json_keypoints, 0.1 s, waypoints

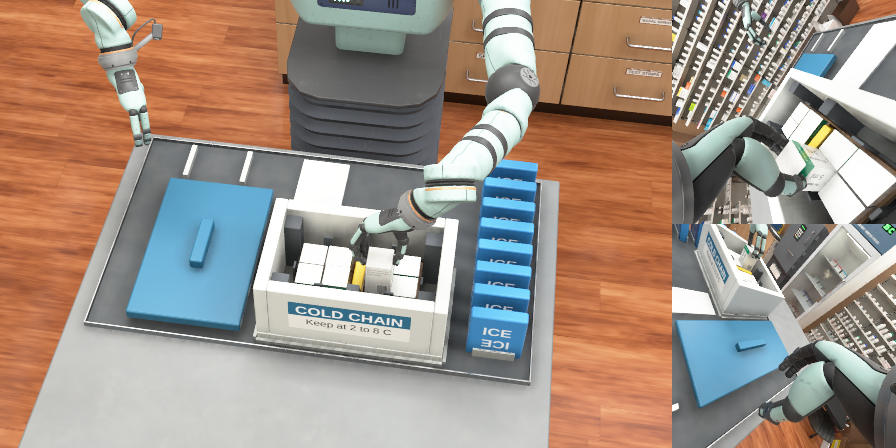R 454 -346 202, 0 0 -100, 90 43 0, 48, tips 13 9 104, 18 69 105, 3 69 105. L 644 97 165, 17 -1 -99, 1 100 -1, 37, tips 12 -14 104, 18 -63 105, 3 -63 105. Base. Camera 1768 199 1579, -64 -10 -76, -15 99 0
{"right": {"points": [453.9, -346.4, 322.5, 423.5, -360.8, 202.5, 484.6, -332.0, 202.5], "thumb": [12.7, 9.0, 104.4], "index": [17.8, 69.2, 105.3], "middle": [3.2, 69.1, 104.9]}, "left": {"points": [624.3, 98.7, 283.3, 644.6, 125.9, 164.8, 644.1, 69.1, 165.3], "thumb": [12.5, -13.6, 104.3], "index": [17.7, -62.8, 105.4], "middle": [3.4, -63.2, 105.3]}, "base": [0.0, 0.0, 0.000]}

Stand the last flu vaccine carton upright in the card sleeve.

{"right": {"points": [453.4, -345.6, 322.2, 422.7, -361.0, 202.2, 484.3, -331.1, 202.2], "thumb": [12.5, 9.2, 104.4], "index": [17.8, 69.0, 105.3], "middle": [3.1, 68.9, 105.8]}, "left": {"points": [623.4, 99.0, 273.2, 644.2, 119.6, 154.9, 643.8, 76.9, 155.1], "thumb": [14.4, -26.6, 102.3], "index": [17.6, -54.8, 104.2], "middle": [3.5, -58.1, 104.2]}, "base": [-0.1, 0.2, 0.000]}
